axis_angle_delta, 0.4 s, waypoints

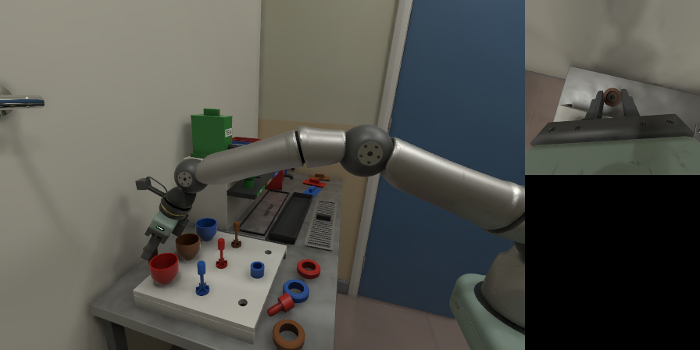R 849 124 63, 48 16 -86, 31 -95 0, 31. Base. Camera 438 548 437, 28 -91 -31, -95 -31 3

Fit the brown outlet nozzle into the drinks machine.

position: -4.7 -9.6 11.5; rotation: -0.18 0.89 -0.42 5.5; gripper: 0.0
base: 0.0 0.0 0.0
